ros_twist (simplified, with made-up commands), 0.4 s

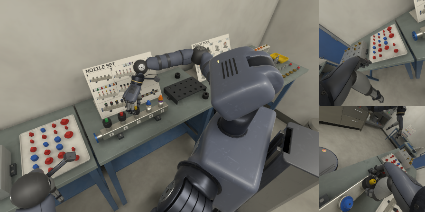R 507 -92 123, 0 -1 -100, -12 99 -1, 34, tips 15 22 124, 24 70 125, 7 70 125, -9 40 59, -21 40 53. L 470 389 168, 0 0 -100, -100 0 0, 96, tips 15 12 123, 21 -106 124, 4 -106 125, -13 -107 122, -28 -104 102. Base. Camera 56 359 761, 39 -60 -70, -83 -56 1

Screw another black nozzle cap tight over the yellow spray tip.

right_twist: {linear: {x: -0.001, y: 0.003, z: 0.000}, angular: {x: 0.01, y: 0.01, z: -1.45}}
right_gripper: {position: 0.019}
right_thumb: {thumb_x: 0.000, thumb_y: 0.000, thumb_z: 0.000}
right_index: {index_x: 0.000, index_y: 0.000, index_z: 0.000}
right_middle: {middle_x: 0.000, middle_y: 0.000, middle_z: 0.000}
right_ring: {ring_x: -0.002, ring_y: 0.002, ring_z: -0.004}
right_little: {little_x: -0.001, little_y: 0.003, little_z: -0.004}
left_twist: {linear: {x: 0.000, y: 0.000, z: 0.000}, angular: {x: 0.00, y: 0.00, z: 0.00}}
left_gripper: {position: 0.096}
left_thumb: {thumb_x: 0.000, thumb_y: 0.000, thumb_z: 0.000}
left_index: {index_x: 0.000, index_y: 0.000, index_z: 0.000}
left_middle: {middle_x: 0.000, middle_y: 0.000, middle_z: 0.000}
left_ring: {ring_x: 0.000, ring_y: 0.000, ring_z: 0.000}
left_little: {little_x: 0.000, little_y: 0.000, little_z: 0.000}
cmd_vel: {linear: {x: 0.000, y: 0.000}, angular: {z: 0.000}}
